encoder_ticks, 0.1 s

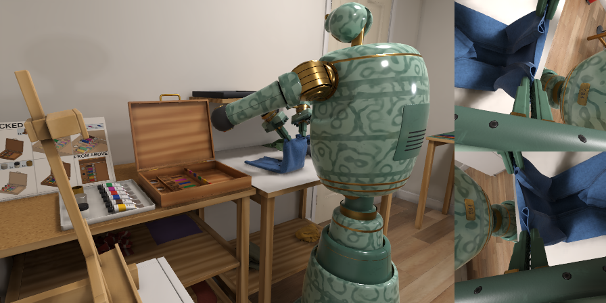R joints 80 44 -83 110 -94 90 -54, 358 -91 169, -42 45 -79, 90 8 -43, 4. L joints 68 35 -70 114 126 -91 21, 345 26 166, -35 -52 -78, -89 -8 45, 5. Torso joints 332. Base. Camera -512 951 397, 80 -56 -23, -57 -82 0
2959,2544,1102,3302,975,3076,1438,4,2817,2444,1247,3341,3478,1012,2286,5,332,0,0,2048

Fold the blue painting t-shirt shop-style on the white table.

2955,2553,1117,3295,946,3022,1418,6,2796,2450,1284,3349,3391,1018,2257,0,332,0,0,2048
